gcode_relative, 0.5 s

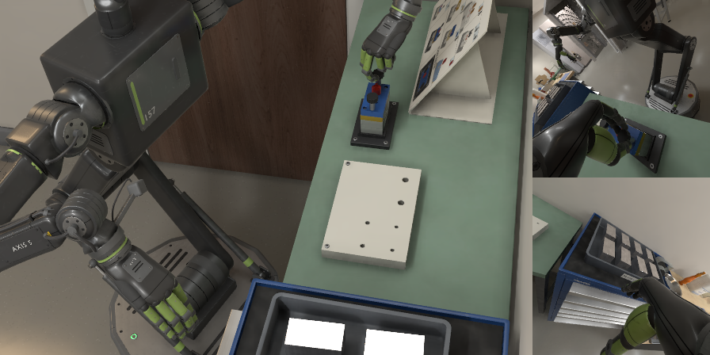R 400 -374 204, 0 0 -100, 100 0 0, 96, tips 15 -12 123, 21 106 124, 4 106 125, -13 107 122, -28 104 102. L 384 391 134, 3 -2 -100, 29 96 -1, 17, tips 17 -32 124, 23 -63 125, 6 -64 124, -10 -43 56, -22 -42 51. Base. Camera 1031 -797 1302, -44 51 -74, 82 56 -10

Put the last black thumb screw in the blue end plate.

T1 G91 G1 X0.7 Y-0.4 Z-0.4
T2 G91 G1 X2.0 Y-2.0 Z-0.7 A0.2 B-0.3 C-56.2 S1.8
T2 M100 (thumb) -0.4 12.6 7.8
T2 M100 (index) 1.2 -5.2 3.0
T2 M100 (middle) 0.7 -7.0 4.9
